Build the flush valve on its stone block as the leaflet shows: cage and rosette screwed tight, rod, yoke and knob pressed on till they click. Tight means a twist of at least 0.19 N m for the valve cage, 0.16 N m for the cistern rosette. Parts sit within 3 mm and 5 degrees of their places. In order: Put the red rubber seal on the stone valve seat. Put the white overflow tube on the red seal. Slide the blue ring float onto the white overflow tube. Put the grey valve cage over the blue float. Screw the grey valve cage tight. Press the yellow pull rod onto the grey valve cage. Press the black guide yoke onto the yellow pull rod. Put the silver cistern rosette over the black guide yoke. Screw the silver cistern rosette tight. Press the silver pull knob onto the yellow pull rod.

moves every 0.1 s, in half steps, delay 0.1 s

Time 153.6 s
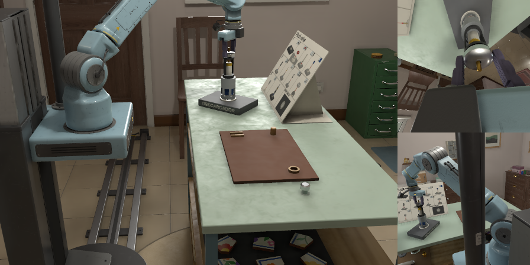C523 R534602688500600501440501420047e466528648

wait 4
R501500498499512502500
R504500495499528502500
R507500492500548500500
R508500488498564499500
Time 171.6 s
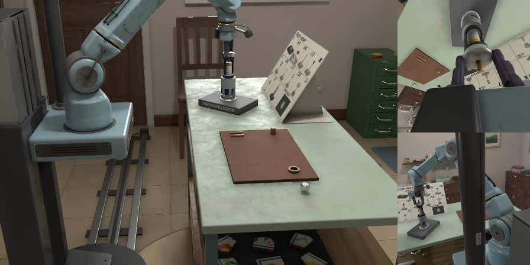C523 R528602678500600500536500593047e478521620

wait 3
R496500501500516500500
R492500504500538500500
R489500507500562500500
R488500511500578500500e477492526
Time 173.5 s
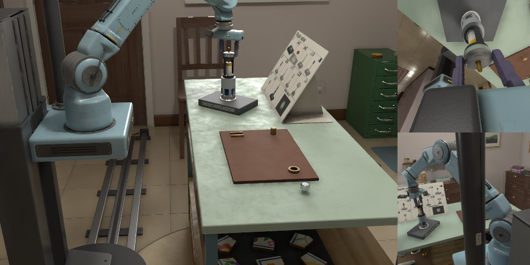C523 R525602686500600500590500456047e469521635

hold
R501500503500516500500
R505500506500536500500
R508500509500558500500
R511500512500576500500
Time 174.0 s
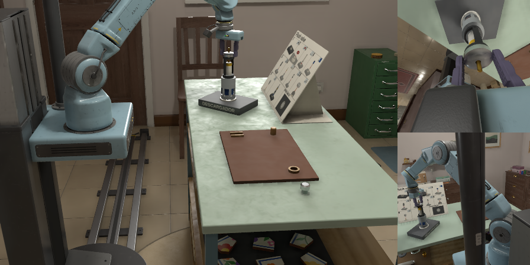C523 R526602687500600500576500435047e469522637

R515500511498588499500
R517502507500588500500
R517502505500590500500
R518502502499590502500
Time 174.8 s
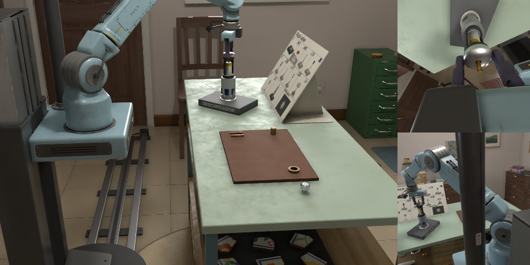C523 R533602688500600500459500409047e467528646

R505502497500522500500
hold
hold
R500500500500500500500
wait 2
R503500499500514500500
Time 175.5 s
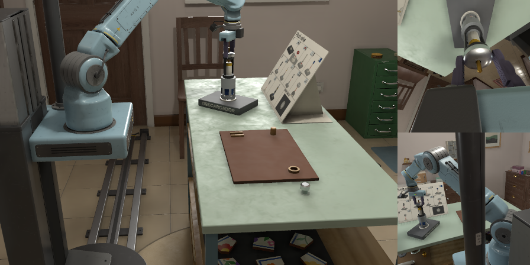C523 R533602688500600500453500412047e467528647

R506500495500532500500
R509500492500556500500
R509502490500572500500
R510502486500582500500
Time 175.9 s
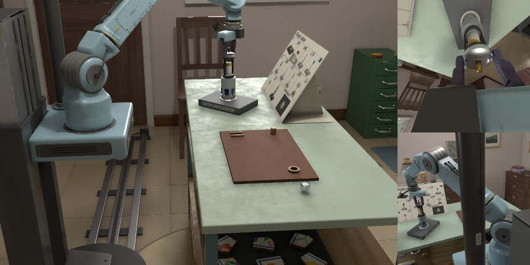C523 R535602687500600501428500430047e466529649

R509502484500584500500
R505502483498586499500
R503502484500586500500
R499502483500582500500
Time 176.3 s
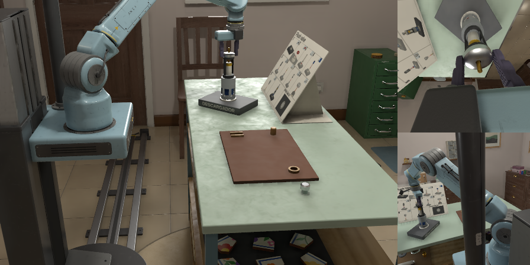C523 R536602684500600500401500486047e464530652

R497502484500578500500e481504521
R497502489500560500500
R498500493500540500500
R499500496500520500500
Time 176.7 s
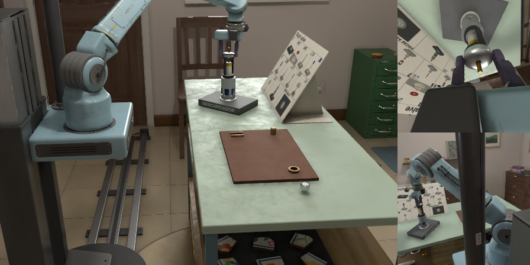C523 R536602681500600501407500537047e461531655

hold
R500500500
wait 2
R500500500500500500507
hold
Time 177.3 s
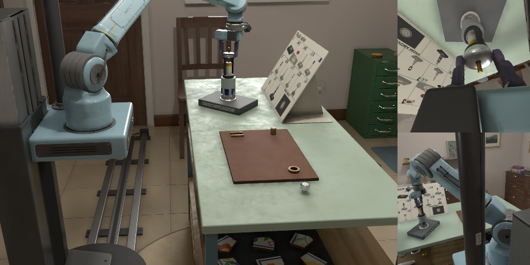C523 R536602680500600501409500542047e461531655

hold
hold
R503500503500488500500
R506500506500466500500
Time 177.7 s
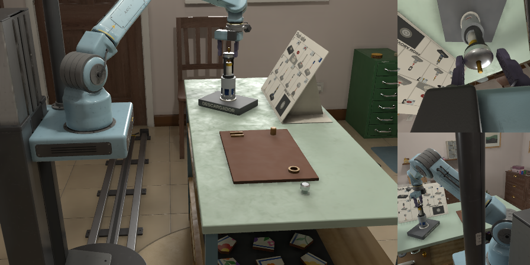C523 R536602680500600501409500541054e461531655

R509502511500440500500
R507500519500414500500
R501500523500396500500
R495498524500392500500
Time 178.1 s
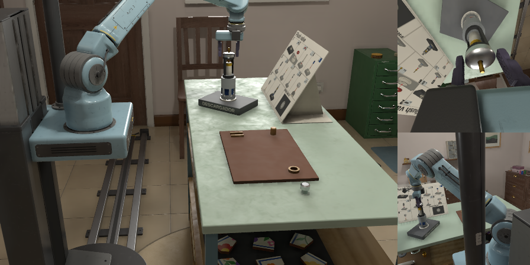C523 R537603684500600500401500490054e465531652

R491498522500392500500
R487500521502390501500
R482500517502390501500
R479500512500392500500
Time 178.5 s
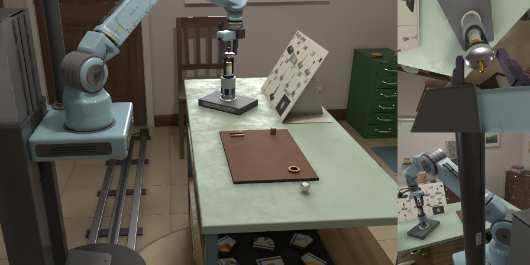C523 R535603688500600500440500420054e467529647

R476498509500392500500
R474500504500390500500
R473500498500390500500
R475500494500392500500
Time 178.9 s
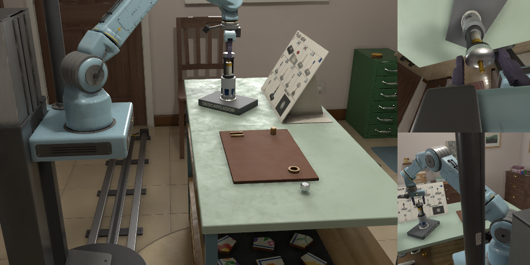C523 R529602690500600500517500401054e468525642

R478500489500392500500
R482498484502390501500
R485498481502392501500
R488500477500392500500
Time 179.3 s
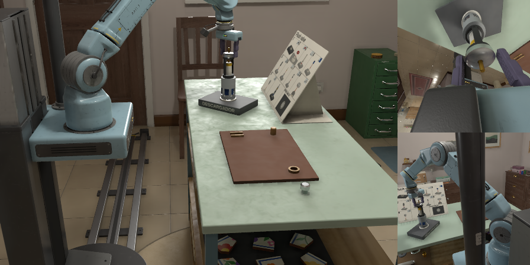C523 R525602687500600500583500445054e469521635

R491500476500392500500
R498500474500390500500
R504500474502390501500
R507500477502394501500
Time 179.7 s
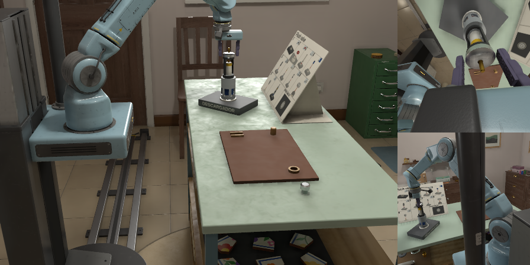C523 R524602682500600499597500523054e473519627

R513498479501396498500
R516500482500398500500
R517500486500406500500
R516500490502424501500
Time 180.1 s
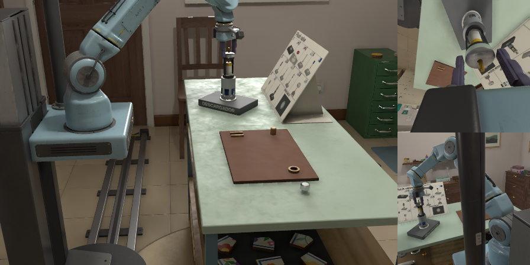C523 R527602678500600499553500585054e477521621

R509500497502456501500
R503500503500494500500
R498500508500516500500
R496500505500514500500
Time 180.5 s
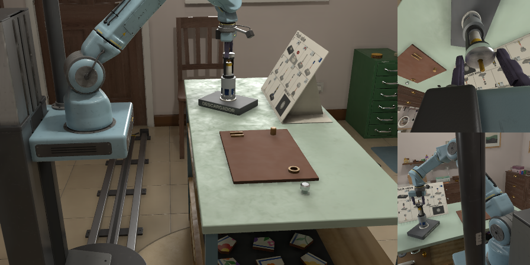C523 R528602677500600500532500595054e478521620

R500500500
hold
hold
R500500500500502500492
hold
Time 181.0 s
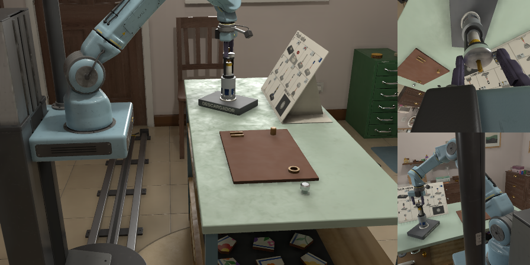C523 R528602678500600500536500593052e478521620

R500500500500500500500
hold
hold
R500500500
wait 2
R497500501500516500500
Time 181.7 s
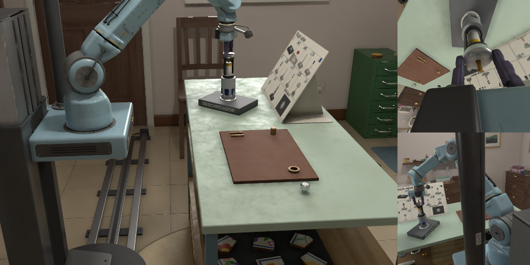C523 R528602678500600500536500593047e478521620

R492500504500536500500
R489500507500560500500
R488500511500580500500
R487500515498590499500
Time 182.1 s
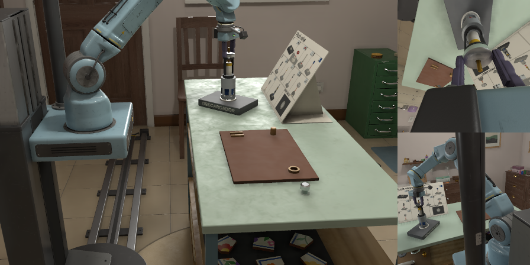C523 R526602679500600500572500570047e475520623

R491500516498592499500e477496535
R494500519500594500500e479498535
R497502518500592500500
R500502519500592500500
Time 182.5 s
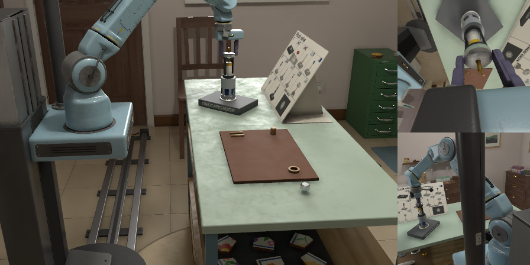C523 R525602683500600500600500508047e471520630

R503502518500586500500
R504502514500568500500
R504502508500546500500
R503502505499522502500
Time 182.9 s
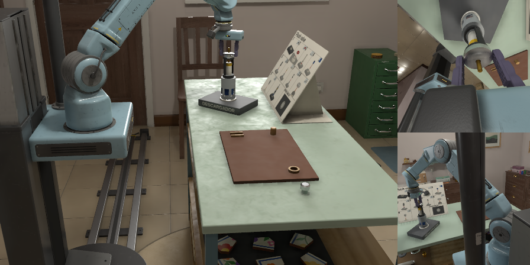C523 R525602686500600500591500459047e469521635

R501500503499508502500
R500500500
hold
hold
R501500503500514500500
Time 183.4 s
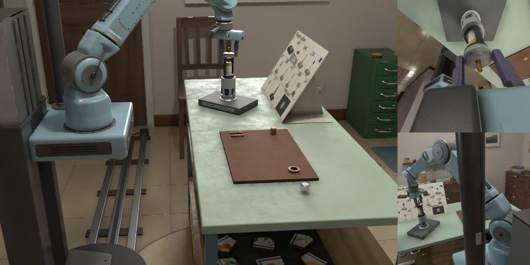C523 R525602686499600500589500455047e469521635

R505500506500534500500
R508502509500558500500
R511502512500578500500
R515502511498588499500
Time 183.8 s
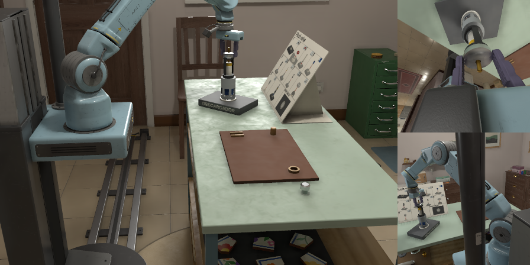C523 R526602687500600500571500430047e468523639

R516502509498590499500
R517502505500590500500
R518502502500590500500
R519502500500590500500
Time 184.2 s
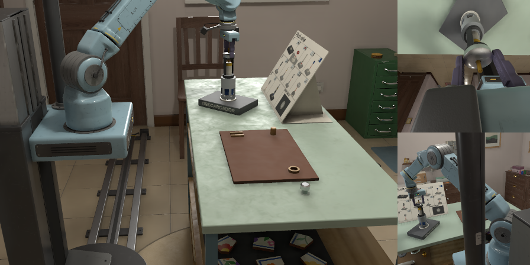C523 R530602689500600500511500401047e467526644

R518502497500582500500
R514502496500564500500
R508502496500544500500
R505500497500522500500
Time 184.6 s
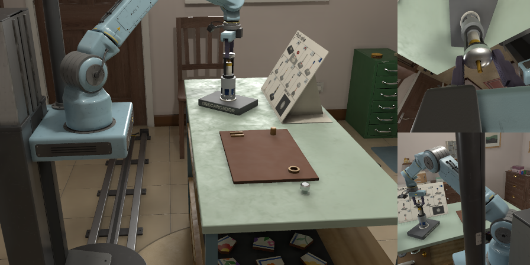C523 R533602688500600500459500409047e467528647

hold
R500500500
R500500500500500500500
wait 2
R503500499500514500500
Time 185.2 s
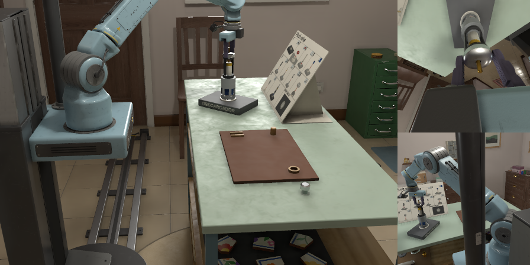C523 R533602688500600500453500412047e467528647

R506500495500532500500
R508502494500552500500
R509502492500562500500
R507502492500552500500
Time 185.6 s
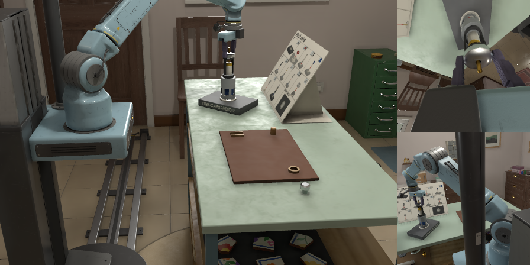C523 R535602687500600500430500428047e467529649

R504500493500538500500
R503500497500520500500
R501500498500506500500
R500500500
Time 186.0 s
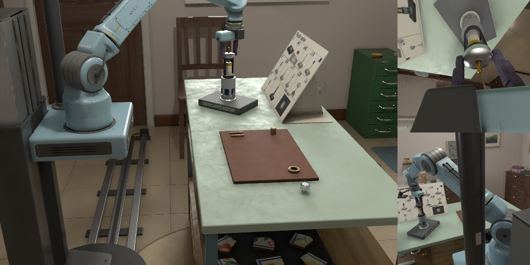C523 R535602686500600500415500447047e466529649

hold
hold
R500500500500500500493
hold
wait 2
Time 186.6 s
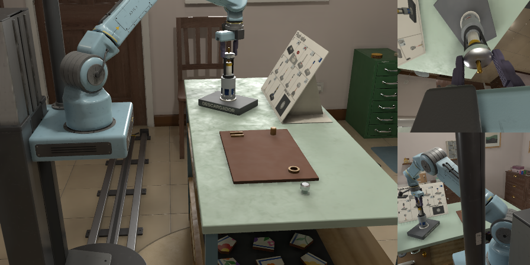C523 R535602686500600500415500447047e466529649

hold
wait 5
R501502498500510500500
R501502496500518500500
R501502496500522500500
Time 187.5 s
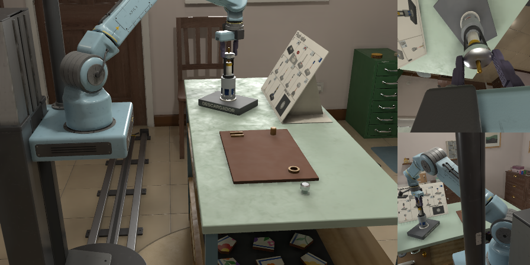C523 R536602686500600501412500453047e466529650

R501502496500522500500
R501502496500524500500
R501502496500522500500
R501502496500522500500
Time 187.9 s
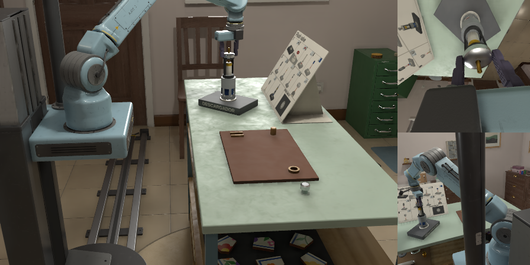C523 R536602685500600501405500468047e465530650

R501502496500520500500
R501502498500512500500
hold
hold
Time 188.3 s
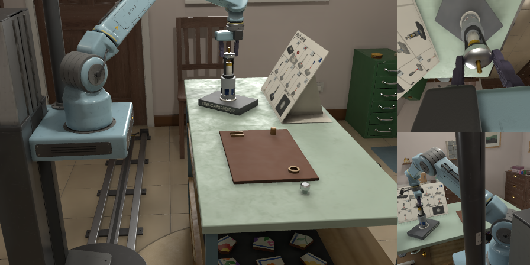C523 R536603684500600501403500477047e465530651

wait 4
R501502498500510500500
R501502496500518500500
R501502496498522499500
R499502496498522499500
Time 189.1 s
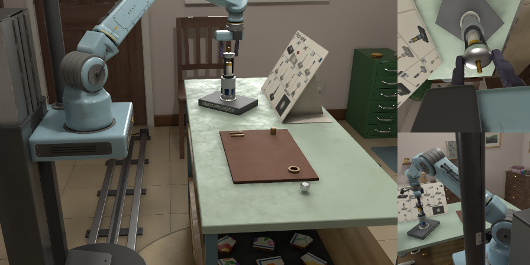C523 R536603684500600500401500488047e464530651

R499502496500522500500
R499502496500522500500
R499502496500522500500
R499502496500520500500
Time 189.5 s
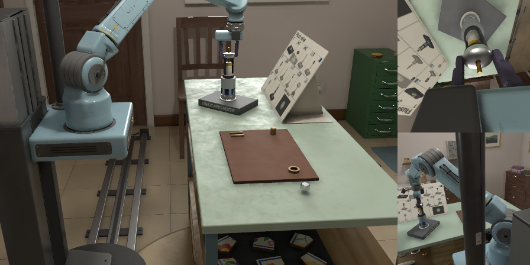C523 R536603683500600500400500505047e463530652

R501502498500512500500
hold
hold
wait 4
R501500498500508500500
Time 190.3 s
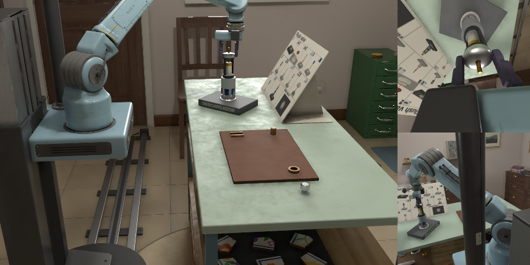C523 R536603682500600500400500510047e463530653

R499500497500514500500
R499500497500518500500
R499500496500518500500
R499500496500518500500
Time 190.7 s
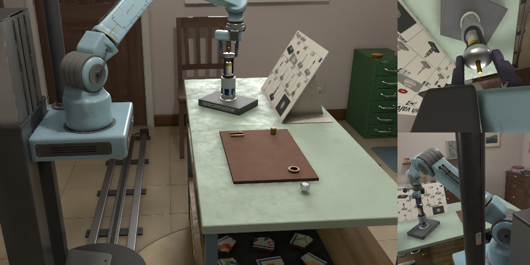C523 R536603682500600500402500520047e462530653

R499500497500520500500
R499500497500520500500
R499500497500516500500
R501500498500510500500
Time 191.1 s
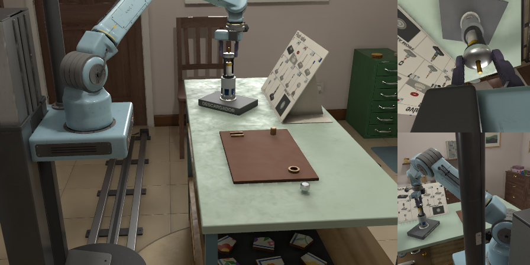C523 R536603681500600500405500533047e462530654

hold
R500500500
hold
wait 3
R500500500500502500511
